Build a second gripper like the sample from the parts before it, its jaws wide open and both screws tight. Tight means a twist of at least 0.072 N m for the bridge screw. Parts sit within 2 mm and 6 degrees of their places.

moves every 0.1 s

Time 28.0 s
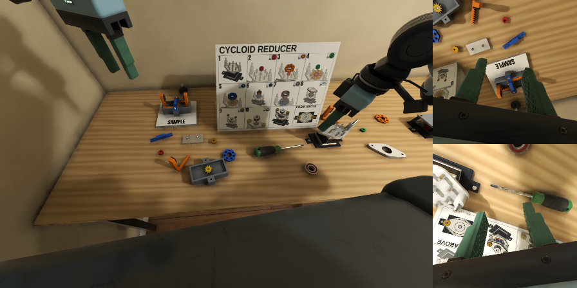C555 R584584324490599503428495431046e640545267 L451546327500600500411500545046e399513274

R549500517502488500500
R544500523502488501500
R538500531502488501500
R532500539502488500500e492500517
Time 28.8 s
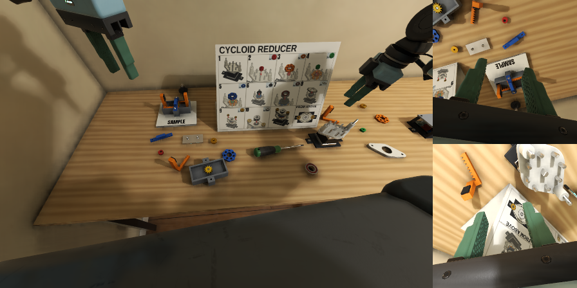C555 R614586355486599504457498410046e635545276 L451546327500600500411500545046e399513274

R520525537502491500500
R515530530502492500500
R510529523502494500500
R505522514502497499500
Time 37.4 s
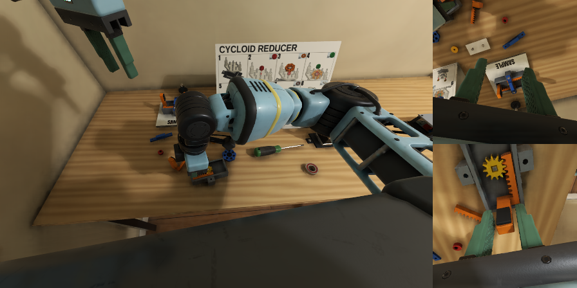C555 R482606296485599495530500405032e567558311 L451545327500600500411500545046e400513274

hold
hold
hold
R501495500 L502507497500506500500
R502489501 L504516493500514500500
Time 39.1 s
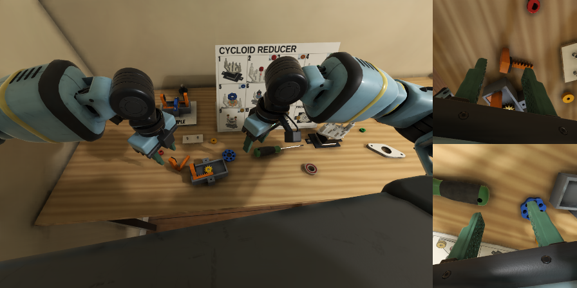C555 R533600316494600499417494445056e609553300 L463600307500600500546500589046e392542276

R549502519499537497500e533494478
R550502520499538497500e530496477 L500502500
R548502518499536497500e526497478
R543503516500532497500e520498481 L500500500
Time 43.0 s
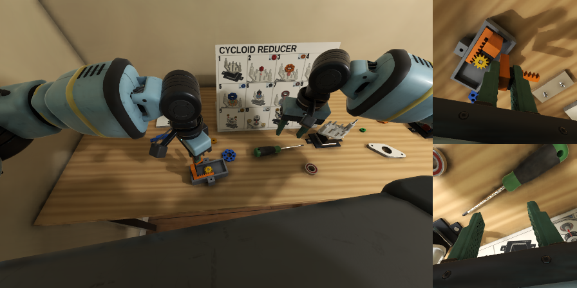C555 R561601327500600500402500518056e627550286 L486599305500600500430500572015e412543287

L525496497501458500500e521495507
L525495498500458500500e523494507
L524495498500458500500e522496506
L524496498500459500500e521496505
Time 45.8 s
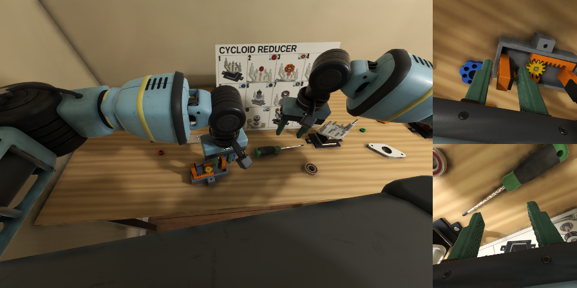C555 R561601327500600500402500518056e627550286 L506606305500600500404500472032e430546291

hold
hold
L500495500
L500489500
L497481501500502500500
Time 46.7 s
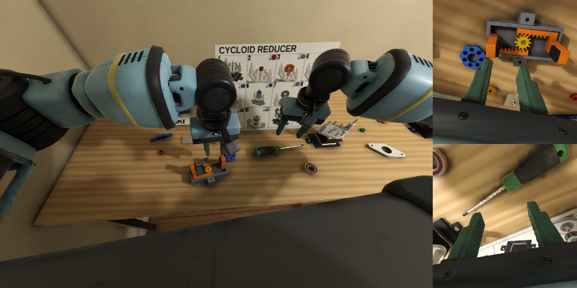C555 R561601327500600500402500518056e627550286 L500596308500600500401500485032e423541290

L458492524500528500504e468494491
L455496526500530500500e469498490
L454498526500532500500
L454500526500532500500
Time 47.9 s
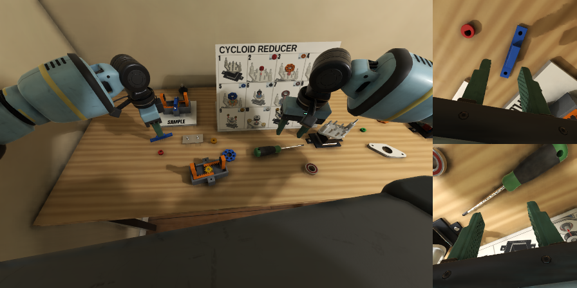C555 R561601327500600500402500518056e627550286 L448606338500600500454501589036e397548279

L495512503500504500500
L498506501
hold
L500500500501500500500
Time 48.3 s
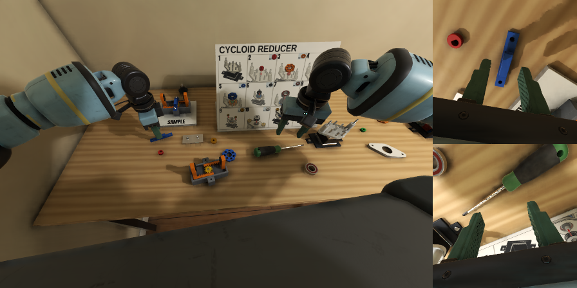C555 R561601327500600500402500518056e627550286 L445611339500600500460500592036e397550279

hold
hold
L501502501
L501505502499501500500
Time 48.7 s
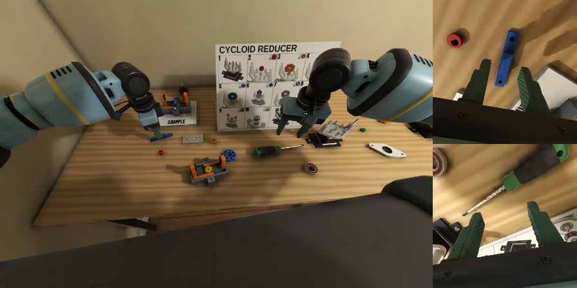C555 R561601327500600500402500518056e627550286 L445612339500600500460500592036e397550279

L501510501
L501512501
L501510501
L501507500
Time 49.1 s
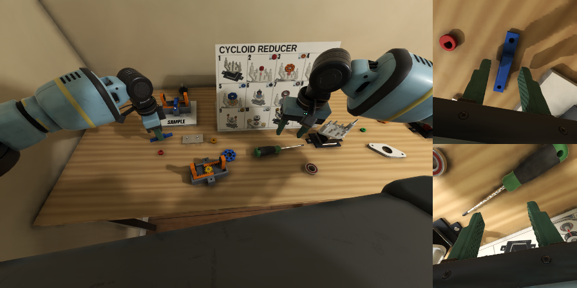C555 R561601327500600500402500518056e627550286 L446616340500600499461501592036e398552280

hold
L500501500
L500500500500500500464
L500500500
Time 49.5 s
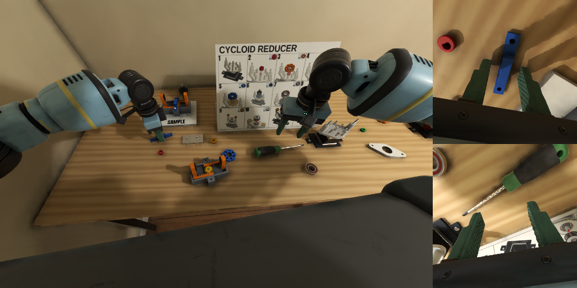C555 R561601327500600500402500518056e627550286 L446617340500600500461500592036e398553280

hold
hold
hold
hold
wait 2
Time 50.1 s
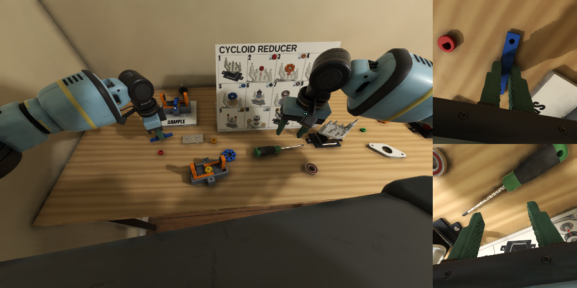C555 R561601327500600500402500518056e627550286 L446617340500600499461501592011e398553280

L500495500500501500500
L501487500500502500500
L503476498500505500500e498485500
L505466496500509500500
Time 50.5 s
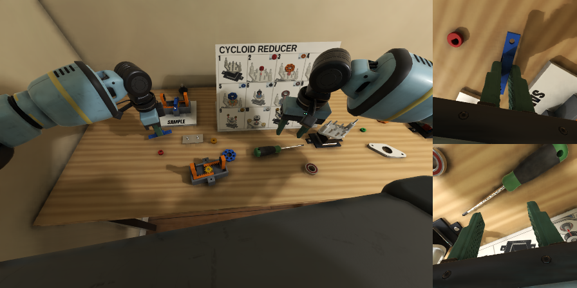C555 R561601327500600500402500518056e627550286 L446611339500600500465500593011e398549280

L509459492500514500500
L514458489500519500500
L521466483500525500500
L529477477499530500500e506486503
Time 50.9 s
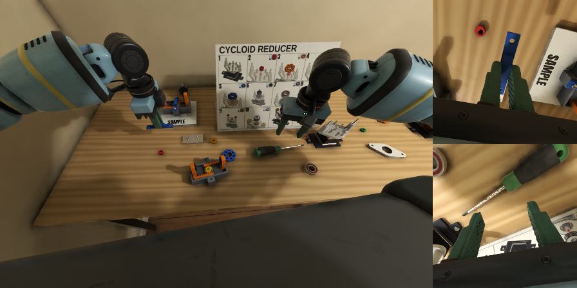C555 R561601327500600500402500518056e627550286 L454594333500600500498500600011e398542280

L536489472499534500500
L541497469500536499500
L541501468500536499500
L541500468500536499500
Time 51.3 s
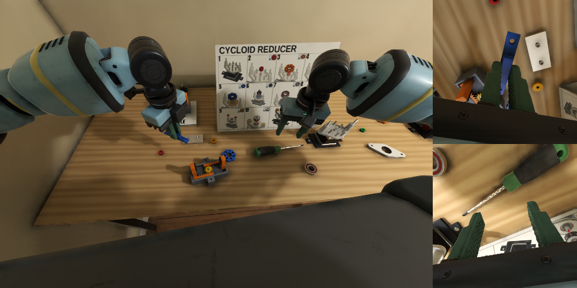C555 R561601327500600500402500518056e627550286 L472592320500600500550500586011e403541283

L541500468499536500500e521498510
L541502468499536500500e525498511
L537509471500534500500e525504510
L532518474500531499500e522510508
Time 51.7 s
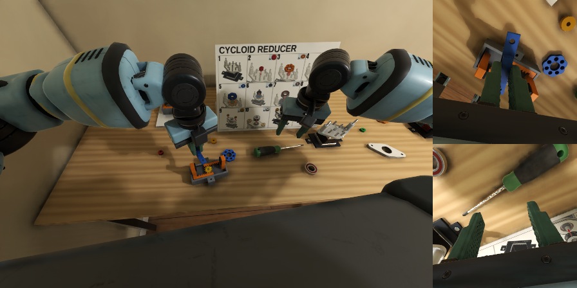C555 R561601327500600500402500518056e627550286 L489595306499600500587501549011e413541287

L524526481500524499500
L516529488500516499500
L508523493500509499500
L503514497500504500500
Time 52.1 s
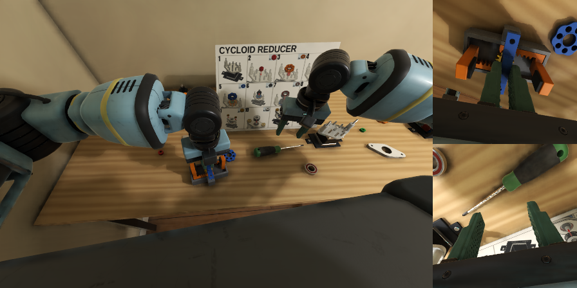C555 R561601327500600500402500518056e627550286 L495605301500600500596500529011e418547289

L501507500
hold
L500500500
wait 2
L499502499
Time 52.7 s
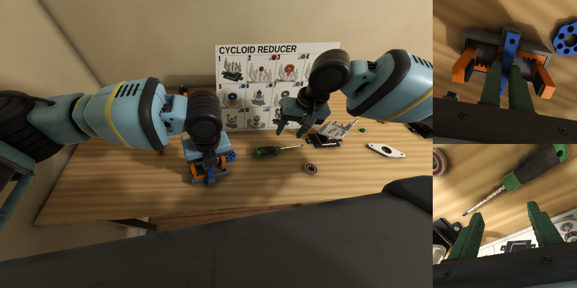C555 R561601327500600500402500518056e627550286 L495607301500600500596500528011e419548289

L499504499500499500500
L500505499
L500505500
L500505500
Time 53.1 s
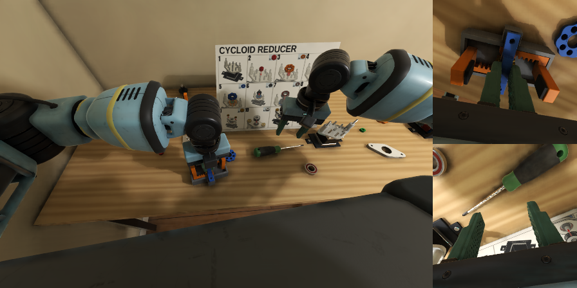C555 R561601327500600500402500518056e627550286 L495608301500600500596500529011e419550289

L500505500
hold
hold
L500502500499500500515
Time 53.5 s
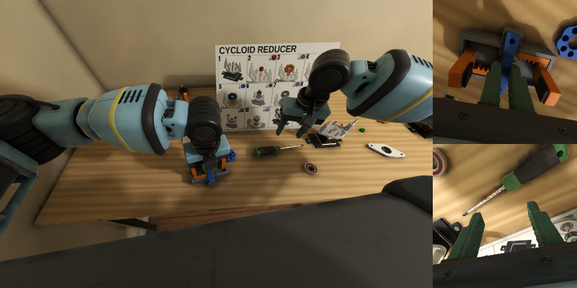C555 R561601327500600500402500518056e627550286 L495610301500600501596500529011e419550289

hold
hold
hold
hold
hold
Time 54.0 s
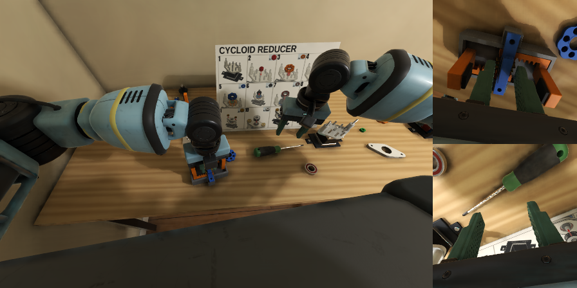C555 R561601327500600500402500518056e627550286 L495610301500600500596500529026e419550289

L500495500
L499489500
L498481503500499500500
L495478508500497500497
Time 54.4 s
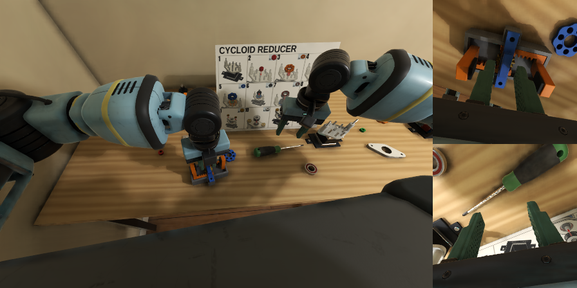C555 R561601327500600500402500518056e627550286 L494604302500600500595500530026e418548289

L488485519500492500500
L481495530500487500500e489494497
L475504539500483500500e487498496
L472509544500480500500e489503496
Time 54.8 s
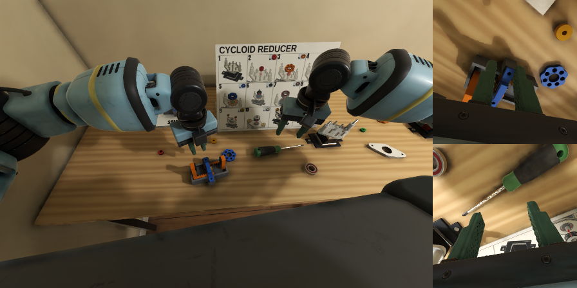C555 R561601327500600500402500518056e627550286 L485602316500600500587500550023e414545288

L471511545500479500500e492506497
L472512543500480500500e497506499
L476514537501483500500
L482515530501487500500
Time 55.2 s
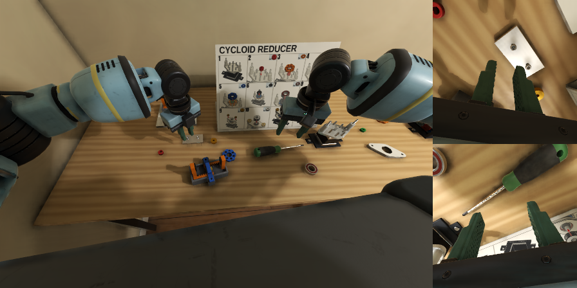C555 R561601327500600500402500518056e627550286 L474608333501600500569500572023e412548287

L489513518500492501500
L496509508
L499505502501499500500
hold
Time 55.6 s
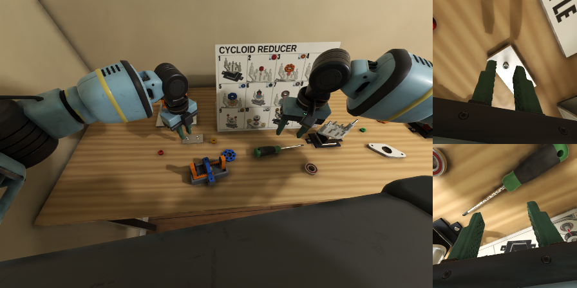C555 R561601327500600500402500518056e627550286 L471611337500600500566500576023e413550287

hold
hold
L502505500
L503510500500499500500
L503512499500498500500
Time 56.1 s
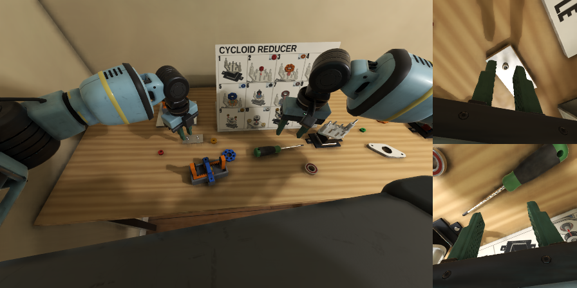C555 R561601327500600500402500518056e627550286 L472614337500600500565500576023e414552287

L502510500
L501505500
hold
L500500500500500500477
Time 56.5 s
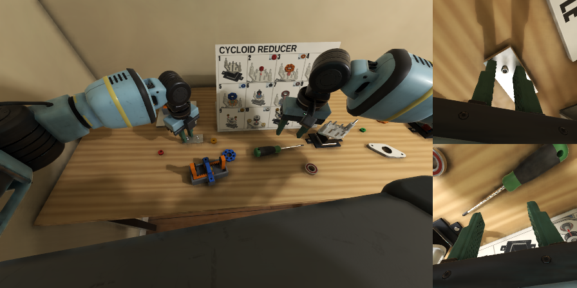C555 R561601327500600500402500518056e627550286 L473616337500600500564500577023e414553287

hold
hold
hold
hold
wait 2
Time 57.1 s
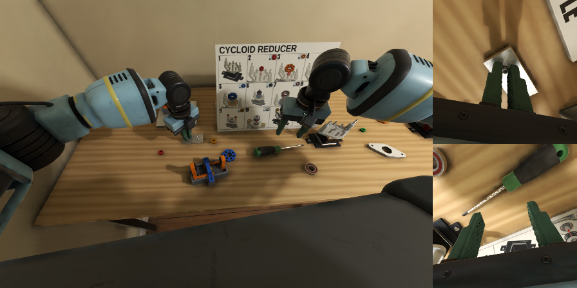C555 R561601327500600500402500518056e627550286 L473616337500600500564500577008e414553287

hold
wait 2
L500495499
L501488498500501500500
L504477493500503500500
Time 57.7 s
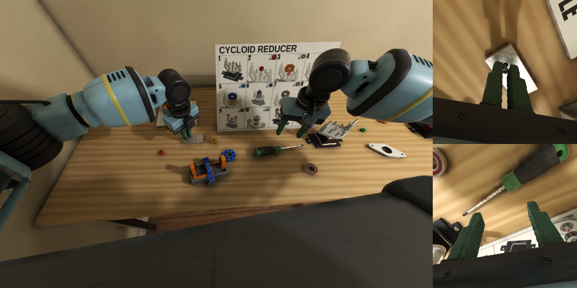C555 R561601327500600500402500518056e627550286 L473614336500600500565500576008e414552287

L507468487500506500500e496481500
L512462478500509500500e496477500
L516461471500512500500e498478500
L519468466500513500500
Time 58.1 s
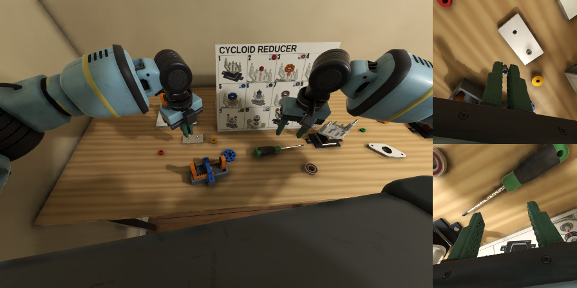C555 R561601327500600500402500518056e627550286 L478599327500600501574499567008e412543287

L520477463499514500500
L523490459499515500500
L525499457499516500500
L525511456499516500500e511504504
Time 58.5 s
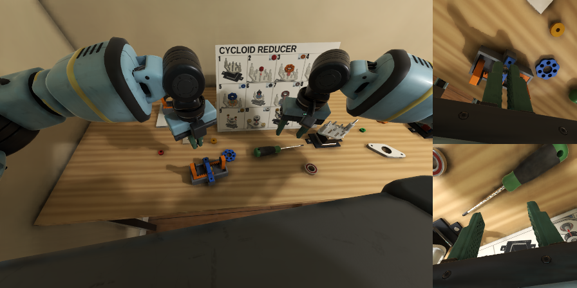C555 R561601327500600500402500518056e627550286 L488593310500600500587500549008e414541288

L523519458500515500500e512507504
L519523465500513500500
L514524474500510500500
L508520485499506500500
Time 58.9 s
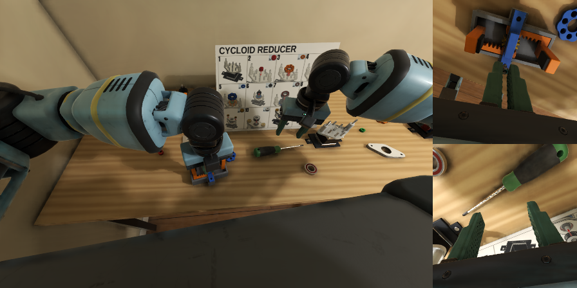C555 R561601327500600500402500518056e627550286 L496603295500600500595500531008e419546289

L504512493
L501506498
hold
hold
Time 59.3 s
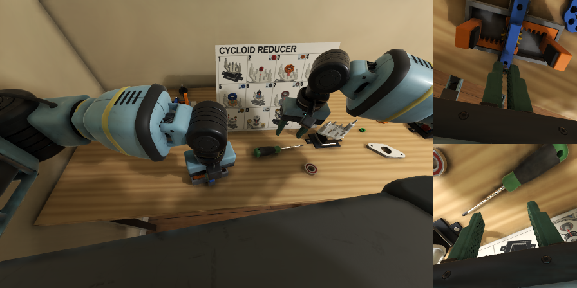C555 R561601327500600500402500518056e627550286 L497606293500600500596500529008e420548290

hold
L501501500
L501503500501501499500
L500504500
L499505501
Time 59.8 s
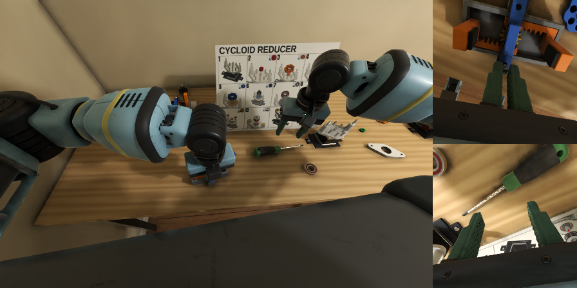C555 R561601327500600500402500518056e627550286 L497607293501600501596499528008e420549289

L500505500
L500505500
L500503500
hold
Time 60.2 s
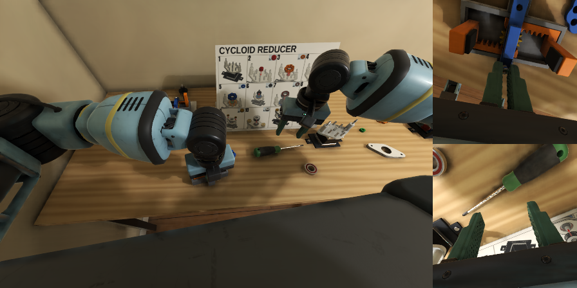C555 R561601327500600500402500518056e627550286 L497609293501600501596499528008e420550289

L500500500
hold
L500501500
L500503500
L500505500
L500504500
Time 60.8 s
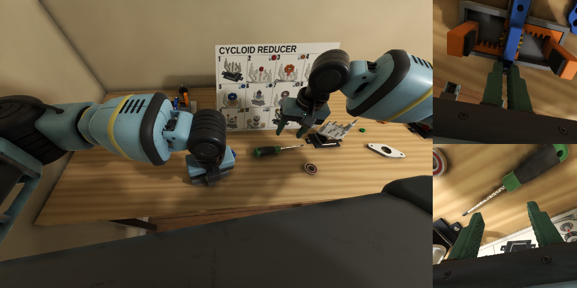C555 R561601327500600500402500518056e627550286 L497610293500600501596499528008e420551289

hold
hold
L500501500500500500515
L500501500500500500512
hold
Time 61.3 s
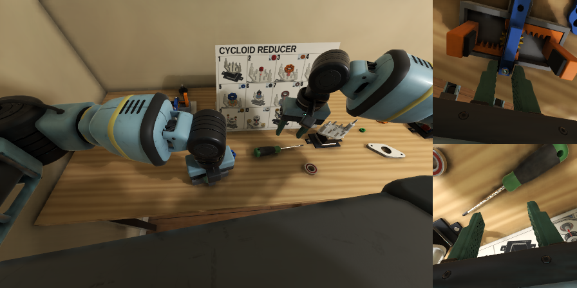C555 R561601327500600500402500518056e627550286 L497610293500600501596499528020e420551289

hold
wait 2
R499501500500506500500 L500496501
R497502499500513500500 L499490503500499500500
R493503497500523500500 L497480510500496500500
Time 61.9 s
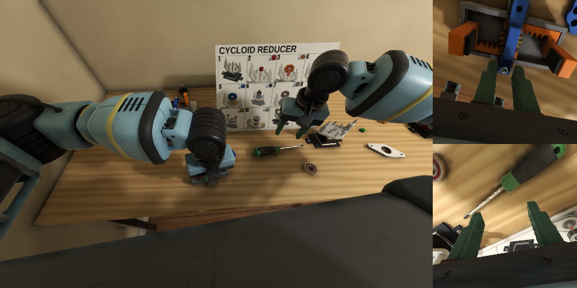C555 R561602327500600500403500524056e626550286 L497609293501600501596499528020e420550289

R490504496500531500500 L494472518500493500500
R489505495500536500500 L491470526500490500500
R489505495500539500500 L489473534499487501504e494482499
R489505496500540500500e495502505 L487480541499485500500e498486500
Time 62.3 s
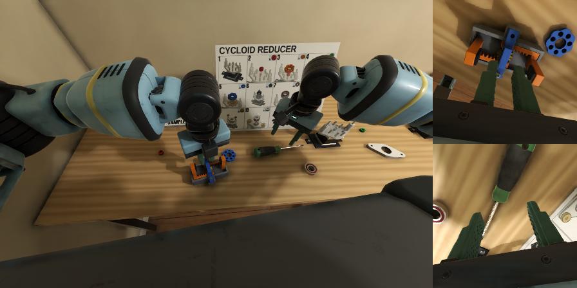C555 R557603325500600500425500566056e624552288 L494598302500600500592499540020e418543289

R490506496500539500500e495501505 L486488544500484500500e498493499
R491508496500533500500 L485500545500484500500e500499500
R493511496500526500500 L486510543500484500500
R496510498500515500500 L487521539501485501500
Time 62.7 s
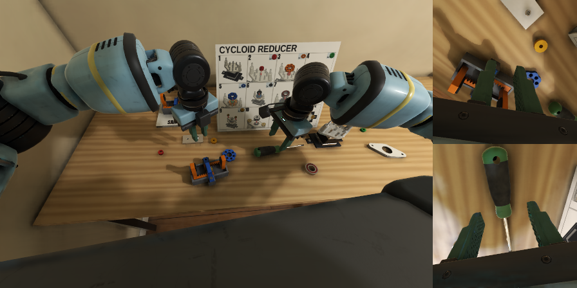C555 R552607323500600500473500596056e622553290 L487594323501600499577500563024e418541289

R498508499500506500500 L489529535501487501500
R500505500500502500500 L491533528500489500500
L494531521500492500500
R500500500 L496523512501495500500
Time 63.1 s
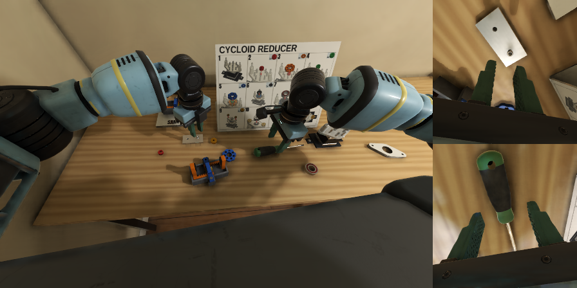C555 R552609323500600500479500598056e622555290 L483607336500600499566501575024e422549290

L499513505
L500506501
hold
hold
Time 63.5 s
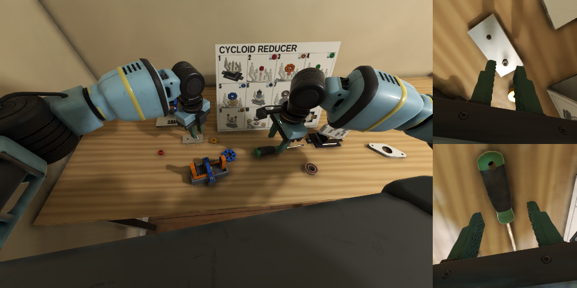C555 R552609323500600500478500598056e622555290 L483611337500600500564500577024e422551290

hold
L500503500
L500506500
L500510500
